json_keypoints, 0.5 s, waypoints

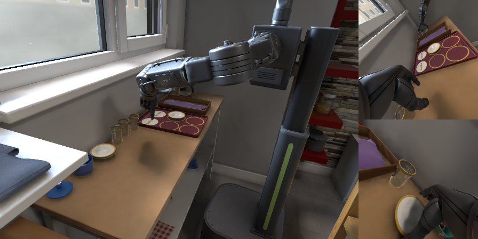R 602 -306 37, 5 1 -100, 95 29 5, 81, tips 13 -17 99, 18 95 102, 3 96 101, -11 97 99, -23 94 81. L 420 379 152, 0 -1 -100, -62 79 0, 21, tips 13 -16 105, 13 -63 106, 5 -37 63, -8 -34 55, -18 -33 50. Base. Camera -35 1045 514, 40 -81 -43, -88 -47 5
{"right": {"points": [595.8, -307.3, 156.4, 553.7, -321.0, 34.1, 649.7, -291.5, 39.1], "thumb": [12.9, -17.0, 99.5], "index": [17.6, 94.5, 101.9], "middle": [3.4, 96.4, 101.2], "ring": [-10.5, 96.9, 98.5], "little": [-23.3, 94.2, 81.2]}, "left": {"points": [420.0, 379.6, 272.0, 407.2, 395.1, 151.9, 432.4, 362.8, 152.1], "thumb": [13.0, -16.2, 104.6], "index": [12.7, -62.8, 105.6], "middle": [5.4, -36.7, 62.7], "ring": [-8.0, -33.9, 55.2], "little": [-17.7, -32.6, 49.8]}, "base": [0.0, 0.0, 0.000]}

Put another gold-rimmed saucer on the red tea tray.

{"right": {"points": [608.7, -308.9, 153.1, 561.4, -327.5, 33.4, 653.8, -288.7, 32.8], "thumb": [12.9, -20.8, 97.1], "index": [17.5, 99.9, 97.7], "middle": [3.4, 100.2, 98.8], "ring": [-10.5, 100.8, 96.1], "little": [-23.3, 98.0, 78.5]}, "left": {"points": [420.0, 379.9, 271.6, 407.1, 395.3, 151.5, 432.4, 363.0, 151.7], "thumb": [13.3, -16.3, 104.6], "middle": [5.4, -36.6, 62.0], "little": [-17.5, -32.6, 49.9]}}
